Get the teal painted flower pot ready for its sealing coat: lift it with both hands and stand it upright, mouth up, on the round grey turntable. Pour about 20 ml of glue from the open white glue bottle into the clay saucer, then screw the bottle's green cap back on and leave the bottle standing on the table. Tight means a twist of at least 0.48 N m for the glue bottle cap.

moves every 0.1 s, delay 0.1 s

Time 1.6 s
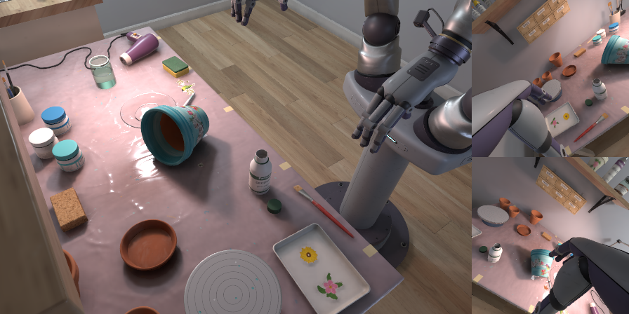C547 R517594462501600501416501446106t516488636i528615637m506616638r482616634 L573609378500600500584500553106t517512636i528385637m505384638r482384634

hold
Rt500498500i500503499m500501500
Rt500491496i501512494m500507496r500503498
Rt499482490i502519488m500517489r499512493
Rt502477484i503525480m500525482r498520487
Rt503480484i502518484m500523481r498522484
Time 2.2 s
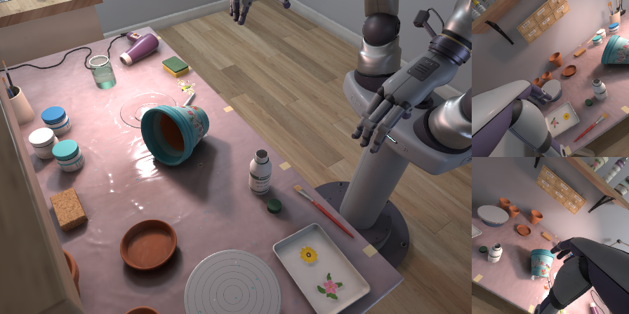C547 R517594462501600501416501446106t516476630i530629630m506627631r482623630 L573609378500600500584500554106t517512636i528385637m505384638r482384634

Rt502487488i501509490m500514487r498518484
Rt498494494i501505495m500506493
Rt498498498r499506494
Ri500502498
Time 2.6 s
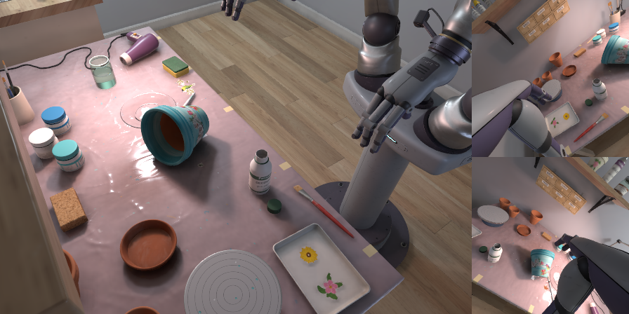C547 R516594462501600501416501446106t517459616i532643616m505645615r479644613 L573609378500600500584500554106t517512636i528385637m505384638r482384634

hold
R500501498499499499500t500500499
R500502494497499499500
R499503490496498498500
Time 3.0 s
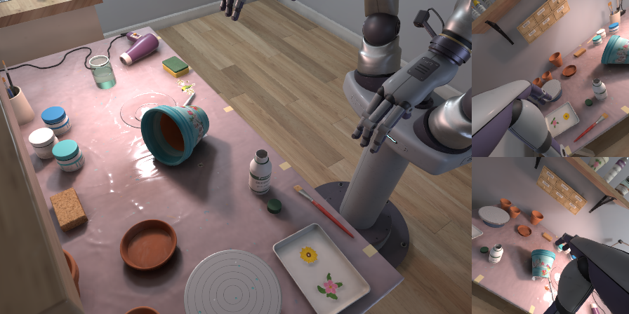C547 R517594461501600499416501446106t517459616i532644614m506646615r479646611 L573609378500600500584500554106t517512636i528385637m505384638r482384634

R499503487494497497500
R498503483492496497500
R497503480489496497500
R495502476487496497500
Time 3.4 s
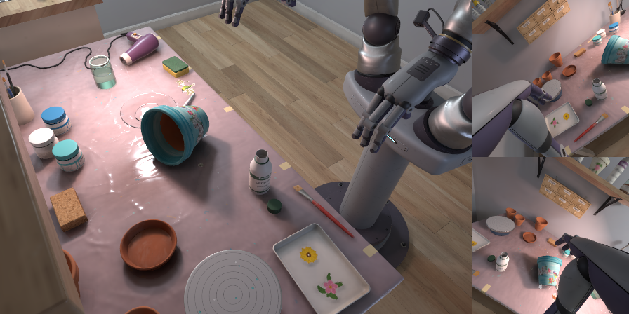C547 R516595454506599489419498442106t516460616i532644614m505646615r479646611 L573609378500600500584500554106t517512636i528385637m506384638r482384634

R493500475486496497500
R491498473484497497500
R488496472481499498500
R483493472480500499500
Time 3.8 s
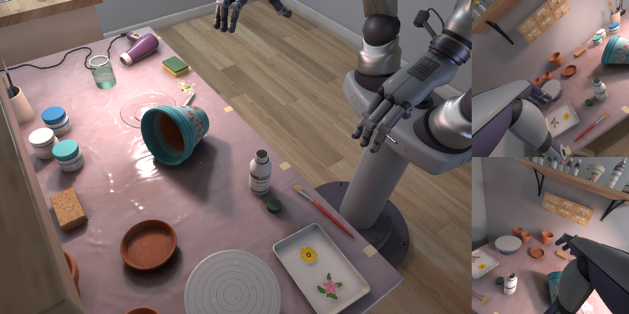C547 R513595441511594468422489439106t516460616i532644614m506646615r479646611 L573609378500600500584500554106t517512636i528385637m506384638r482384634

R478490473479502501500
R472488476478505501500
R466487481478508502500
R460487486478512503500
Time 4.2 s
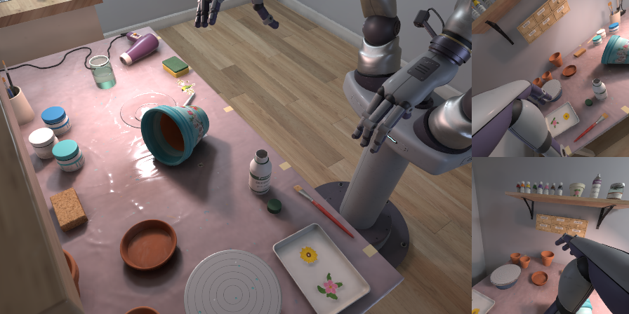C547 R502590429508579439419470450106t516460616i532644614m505646615r479646611 L573609378500600500584500554106t517512636i528385637m505384638r482384634

R455487493478515503500
R450490501480518503500
R446494509482521502500
R444499517484525500500
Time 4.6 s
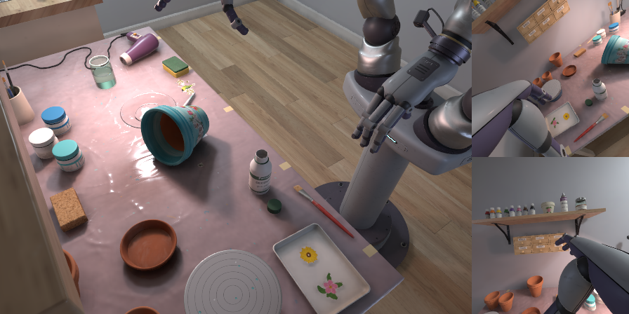C547 R481584426488557419412455482106t516460616i532644614m505646615r479646611 L573609378500600500584500554106t517512636i528385637m505384638r482384634

R443507525487527498500
R447514531489527496500
R449523537492529493500
R457530540495528490500
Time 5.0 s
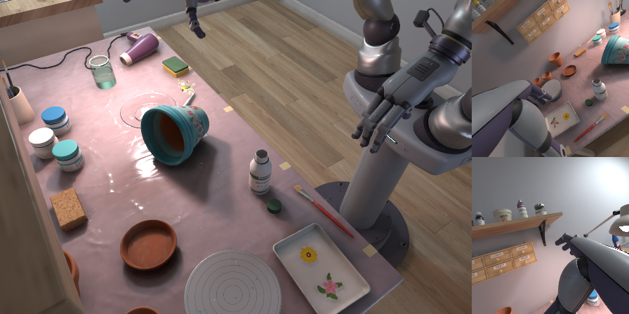C547 R455588438457543421412460526106t516460616i532644614m505646615r479646611 L573609378500600500584500554106t517512636i528385637m506384638r482384634

R464539539497526487500
R472543531500523485500
R480547518503518483500
R489548508504514482500
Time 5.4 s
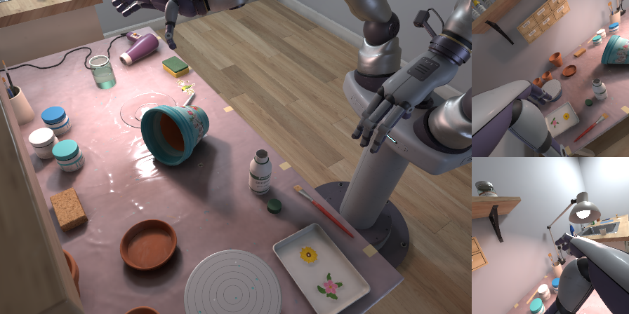C547 R440605454440553440422477558106t516460616i532644614m506646615r479646611 L573609378500600500584500554106t517512636i528385637m505384638r482384634

R495549503505510481500
R501549499504506480500
R505546495503503480500
R509542490502501480500
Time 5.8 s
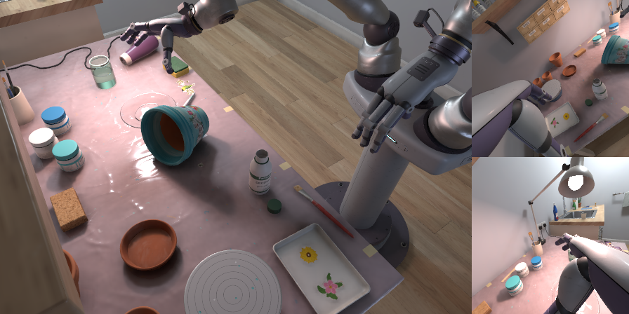C547 R439628455451572451426496567106t516460616i532644614m505646615r479646611 L573609378500600500584500554106t517512636i528385637m505384638r482384634

R512539488501499480500
R514534487500496482500
R515529486499495484500
R515523486498495486500
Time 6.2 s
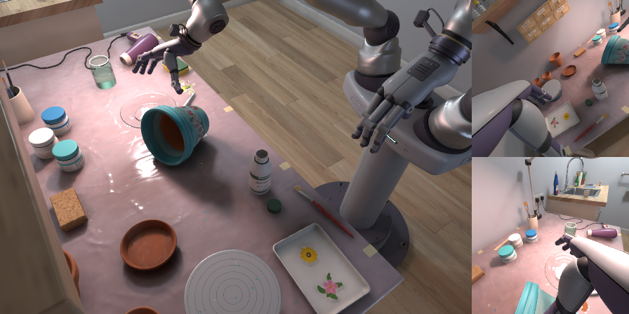C547 R445644450475584452426516565106t516460616i532644614m506646615r479646611 L573609378500600500584500554106t517512636i528385637m506384638r482384634

R514519487498494487500
R513515489498494489500
R511512490498495491500
R508508492498496494500
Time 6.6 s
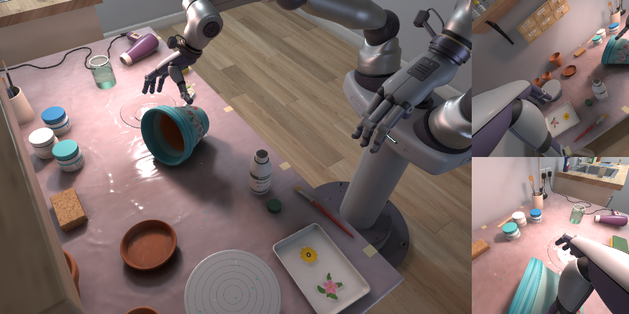C547 R452652445495585448425531559106t516460616i532644614m505646615r479646611 L573609378500600500584500554106t517512636i528385637m506384638r482384634

R506506494498497496500
R504503497499499497500
hold
hold
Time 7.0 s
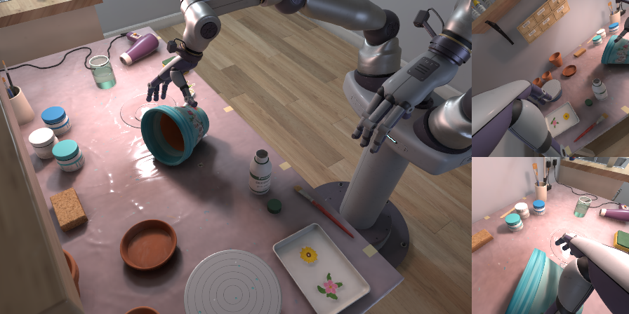C547 R455654442501584446426537556106t516460616i532644614m506646615r479646611 L573609378500600500584500554106t517512636i528385637m506384638r482384634

R500500500
hold
hold
L498501502501500500500
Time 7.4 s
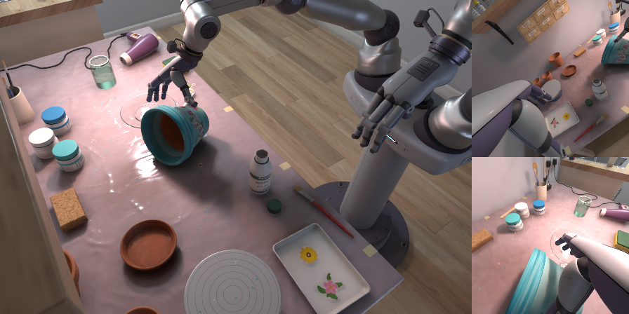C547 R455654442501584446426537556106t516460616i532644614m505646615r479646611 L573609378500600500584500554106t517512636i528385637m505384638r482384634

L492504507504499501500
L482508515508499503500
L473511523513498504500
L465514531518496505500
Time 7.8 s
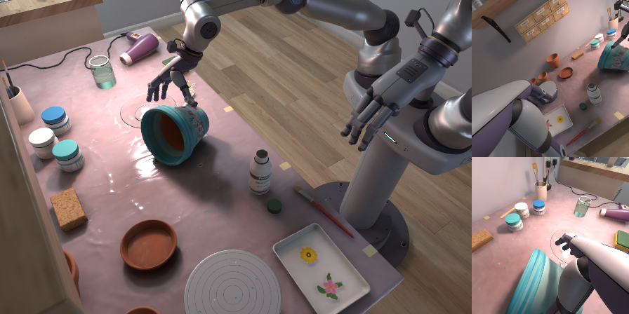C547 R455654442501584446426537556106t516460616i532644614m505646615r479646611 L567612383497600509584498554106t517512636i528385637m505384638r482384634

L457517538523495507500
L451519544527493507500
L447519548530489507500
L443521550533486507500
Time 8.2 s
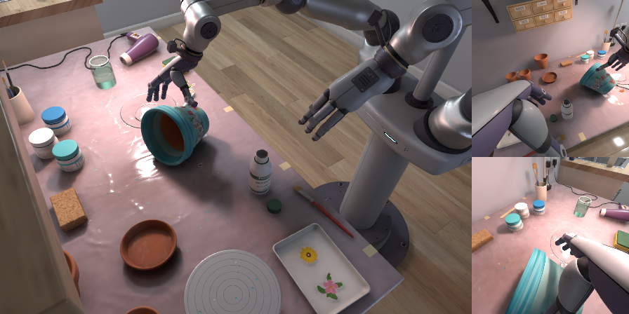C547 R455654442501584446425537556106t516460616i532644614m505646615r479646611 L547619401486589542579485559106t517512636i528385637m505384638r482384634

L441521548535484507500
L440522544536481506500
L441525539537477505500
L443528532536475504500
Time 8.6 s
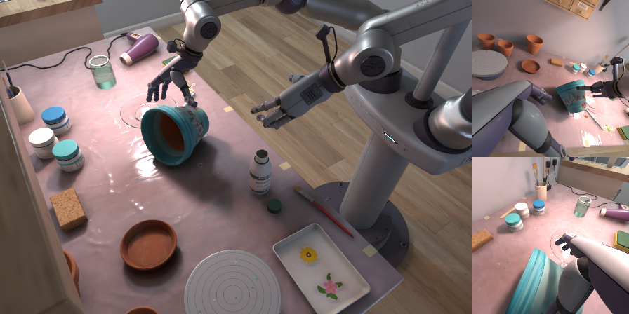C547 R455654442501584446426537556106t516460616i532644614m506646615r479646611 L520627423463555575566459563106t517512636i528385637m505384638r482384634

L448531523534474503500
L453536514532473503500
L462538506529472503500
L469541501526472502500
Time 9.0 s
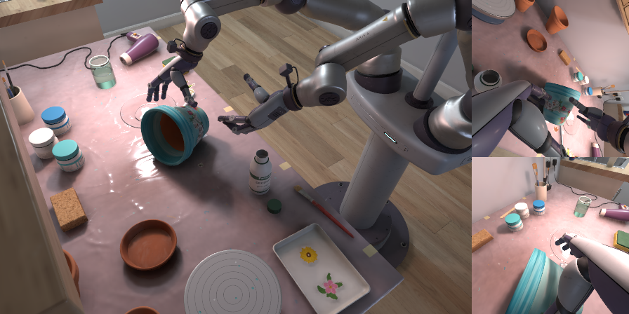C547 R455654442501584446425537556106t516460616i532644614m506646615r479646611 L497639432432515572544431557106t517512636i528385637m506384638r482384634

L477541496522474501500
L484540494519476501500
L491535493515479502500
L496531493512482502500
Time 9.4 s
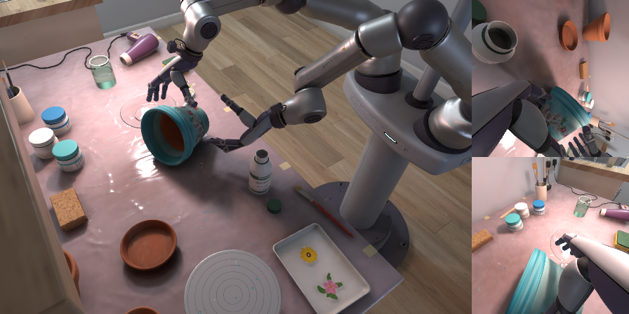C547 R455654442501584446425537556106t516460616i532644614m505646615r479646611 L487656429410494543527415545106t517512636i528385637m505384638r482384634

L499525493508486501500
L500517495505491500500
L500509497503495500500
hold
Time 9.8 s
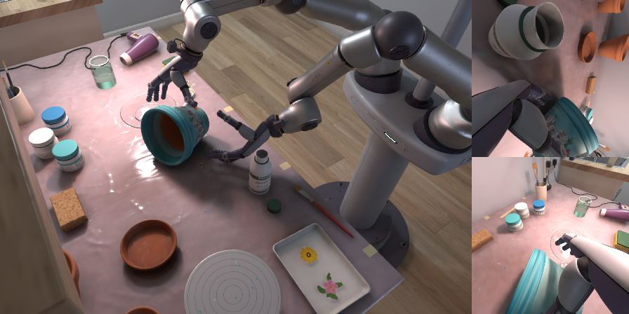C547 R455654442501584446426537556106t516460616i532644614m506646615r479646611 L486665426404489525521411539106t517512636i528385637m506384638r482384634

L500501500500499500500
hold
hold
R499502497 L497501500
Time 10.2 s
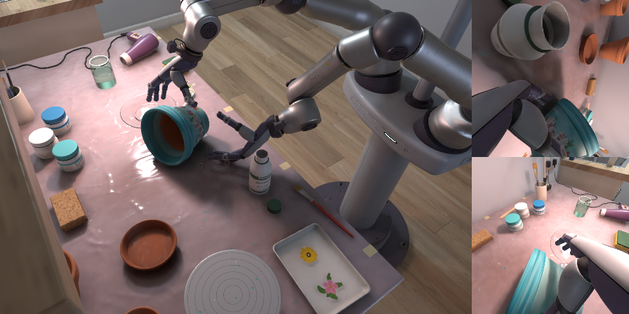C547 R455654442501584446426537556106t516460616i532644614m506646615r479646611 L486665425404488524521410539106t517512636i528385637m505384638r482384634

R499504494 L492503501
R498508491 L486507502
R498511488 L482509502
R500513486 L480508504
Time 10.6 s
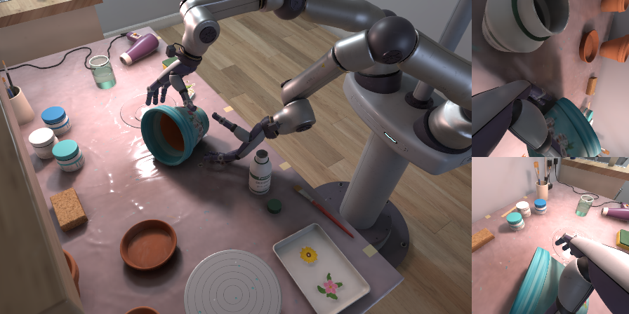C547 R454657439501584446426537556106t516460616i532644614m505646615r479646611 L482668426404488524521410539106t517512636i528385637m505384638r482384634

R502511486 L481503506500501500500
R505509489 L485499507
R508506490 L489497507
R509504492 L491495508
